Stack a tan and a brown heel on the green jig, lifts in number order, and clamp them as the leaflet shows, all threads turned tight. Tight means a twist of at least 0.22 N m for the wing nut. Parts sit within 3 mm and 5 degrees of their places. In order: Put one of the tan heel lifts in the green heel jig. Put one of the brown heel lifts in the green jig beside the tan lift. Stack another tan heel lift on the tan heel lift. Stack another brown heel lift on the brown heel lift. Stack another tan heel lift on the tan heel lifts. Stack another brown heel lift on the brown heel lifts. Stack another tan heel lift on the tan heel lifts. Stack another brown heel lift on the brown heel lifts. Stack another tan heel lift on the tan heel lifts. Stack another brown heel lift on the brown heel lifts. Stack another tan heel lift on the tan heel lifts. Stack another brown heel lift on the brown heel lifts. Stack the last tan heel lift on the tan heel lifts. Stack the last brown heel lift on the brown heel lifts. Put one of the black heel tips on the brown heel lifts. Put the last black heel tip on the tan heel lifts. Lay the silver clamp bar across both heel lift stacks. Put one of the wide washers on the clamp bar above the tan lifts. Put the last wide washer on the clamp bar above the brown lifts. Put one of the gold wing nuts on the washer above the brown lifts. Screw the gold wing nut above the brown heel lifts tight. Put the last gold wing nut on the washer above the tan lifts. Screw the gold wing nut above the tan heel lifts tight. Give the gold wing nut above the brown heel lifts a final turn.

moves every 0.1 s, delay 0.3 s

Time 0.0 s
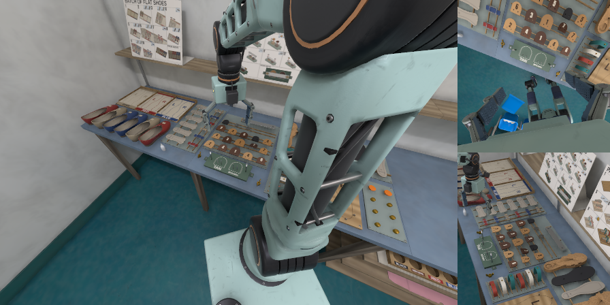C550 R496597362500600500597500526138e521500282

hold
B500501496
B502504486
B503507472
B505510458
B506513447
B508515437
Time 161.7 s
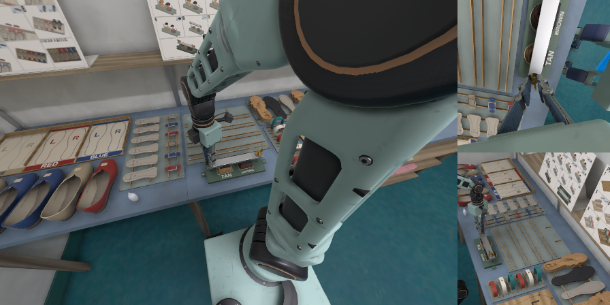C550 R479615337500600500560500420017e519499273

hold
hold
R500501500500500500510
R500501500500500500509
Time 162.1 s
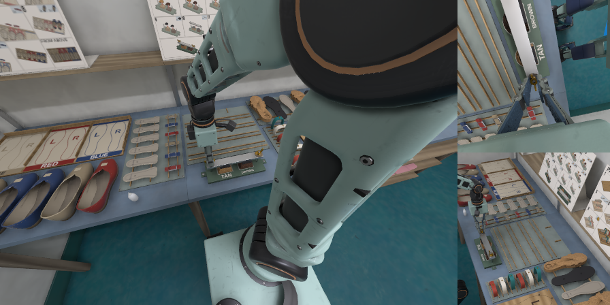C550 R479616337500600500525500403017e519499273

hold
hold
R500498500
R500489500
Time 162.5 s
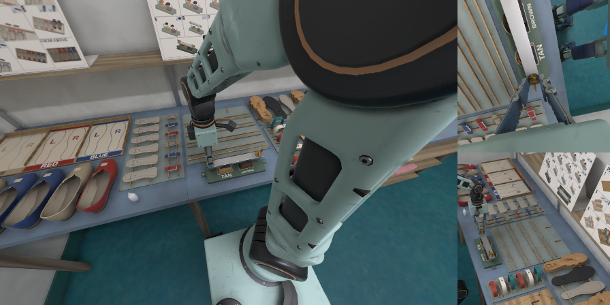C550 R479616337500600500524500403026e519499273

R500481500
R500485500
hold
hold
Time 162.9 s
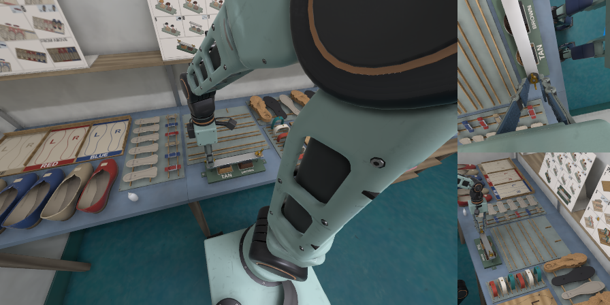C550 R479613336500600500525500403026e520499273

R500500500
R499500502500499500474
R495502510500493500500
R492504518500486500500
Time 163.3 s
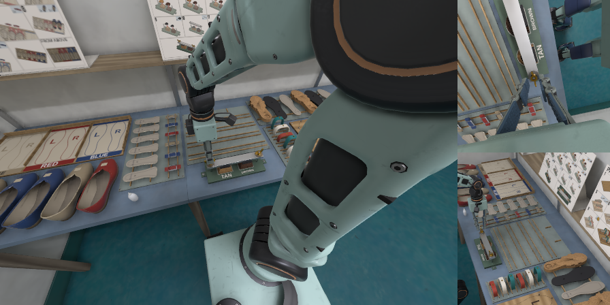C550 R479610337500600500525500403026e522499272

R494508514500483500500
R500510504500483500500
R513507499500483500500
R523503497500483500500
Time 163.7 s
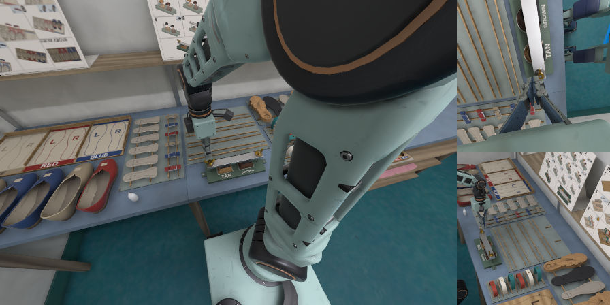C550 R477611342500600500538500408000e517500274

R522500487500483500500
R512500476500483500500
R498501471500483499500
R483500477500484500500
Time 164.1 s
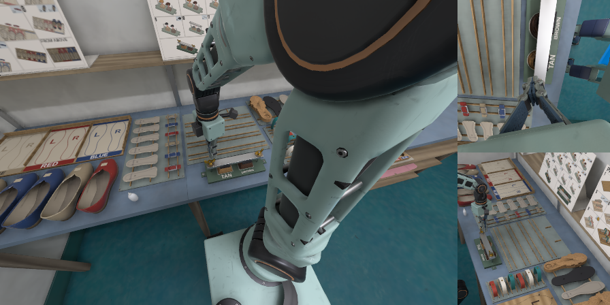C550 R483614341500600500561500420000e517500274

R474501489499483500500
R471500504499483500500
R478500519500483500500
R489500527500483500500
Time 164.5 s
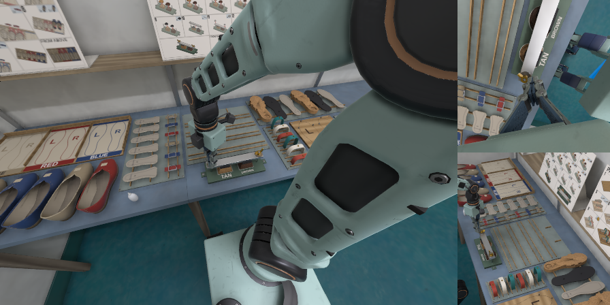C550 R480614331500600500579500439000e526499270

R507500527500484500500
R520500523501483501500
R528500507500483501500
R528500492500483500500
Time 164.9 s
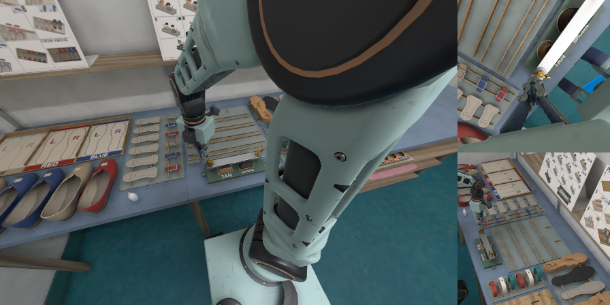C550 R473614337501600499591499458000e515500274

R520501479501483499500
R505501472500483500500
R490501473499483499500
R477500482500483499500
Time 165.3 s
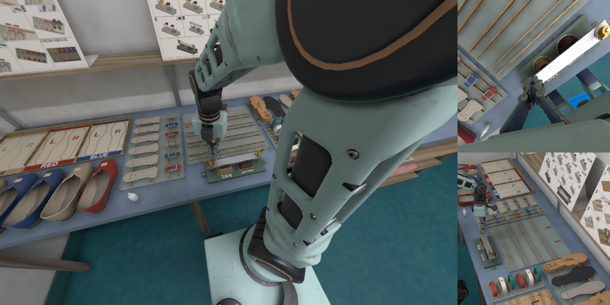C550 R484614340500600500599500486000e518499274

R471500497500483500500
R472500510499483501500
R484500524499483500500
R499500530500483501500
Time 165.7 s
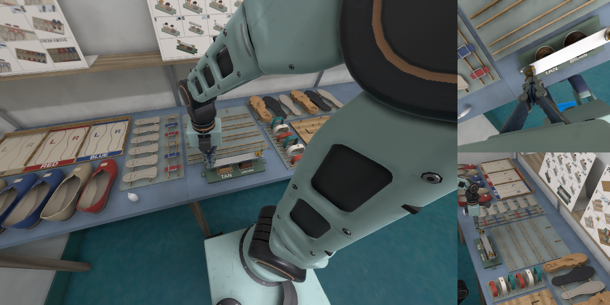C550 R479614331500600501599500512000e525499270

R515500526501483501500
R526500513501484501500
R529500499501483500500
R524501484500483500500
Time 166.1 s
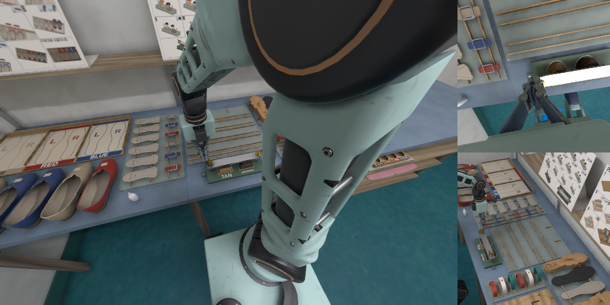C550 R474614340500600499593500538000e514500275

R511500474500483500500
R497500471500483499500
R481501479500483499500
R472501489499483500500
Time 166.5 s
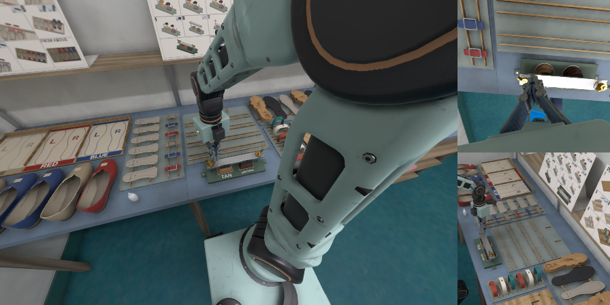C550 R485615338499600500580501560000e520499273

R472500506499483500500
R479500519500483500500
R492500527500483500500
R508500527500483501500
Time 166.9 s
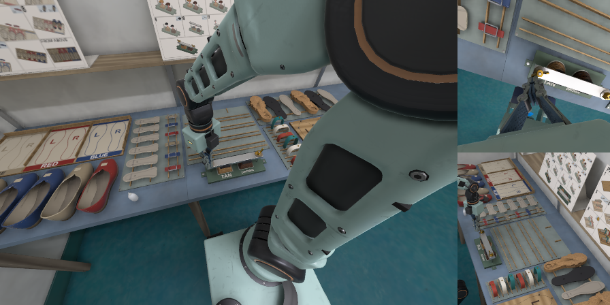C550 R477615331500600500562500579000e523499271

R521500520501483501500
R529501507500483500500
R526500489500484500500
R520501477500483500500
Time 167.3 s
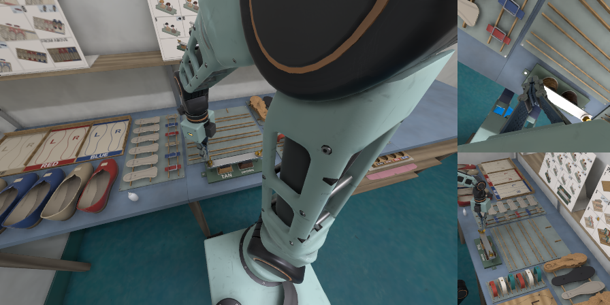C550 R476615341500600500539500592000e514500276

R503500472500483500500
R488500473500483499500
R477500486500483499500
R473499499499483500500
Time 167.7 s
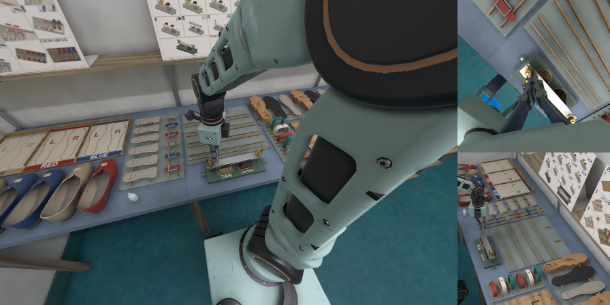C550 R485615336499600500515500599000e522499272

R481494503499483500500
R493488502500484500500
R500491501500491501500
R500497500500497501500
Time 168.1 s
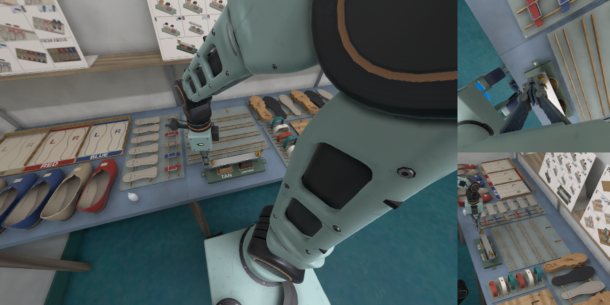C550 R476614331500600500489500599000e522499271

R500500500
hold
R501500502500500500530
R507499509
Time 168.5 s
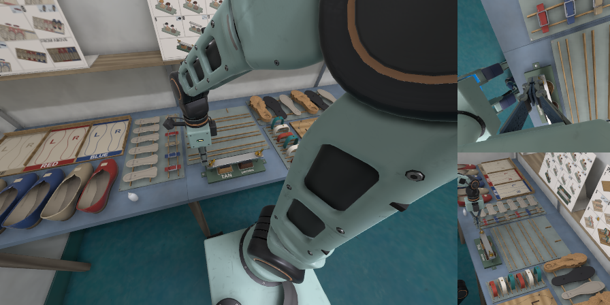C550 R475611332499600500477500597000e523499271

R513499515
R509500512
R503502505
R500509500
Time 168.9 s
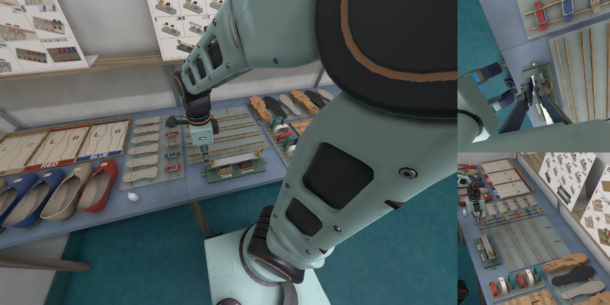C550 R477611334499600500477500597013e522499271

R500515499
R499512500
R500506500
R500503500
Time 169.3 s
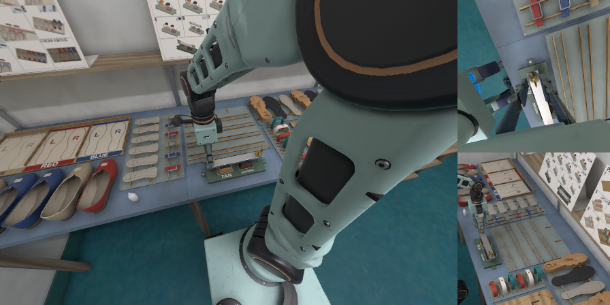C550 R479614336499600500477500597030e521499272

hold
hold
hold
R500500500500500500478
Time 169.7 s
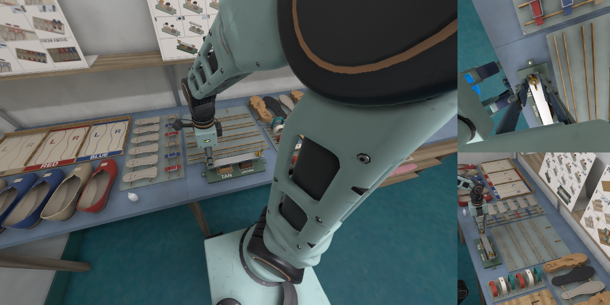C550 R479616336499600500477500597030e519499273

hold
hold
hold
hold
hold
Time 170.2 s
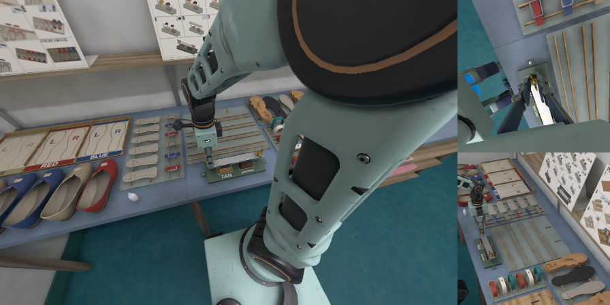C550 R479617336499600500477500597018e519499273

R500500500500512500500
R500500500500534500500
R500500500500549500500
R500500500499553500500
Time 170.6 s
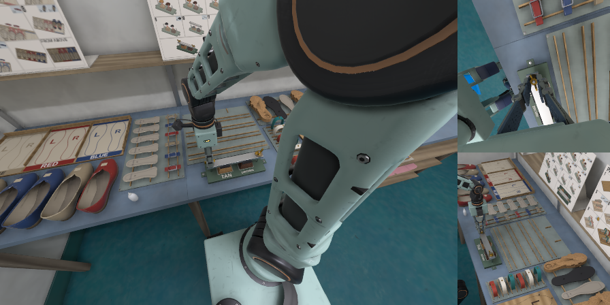C550 R479617336499600500477500597017e519499273

R500500500499554500500
R500500500500554500500
R500500500500554500500
R500500500500555500500
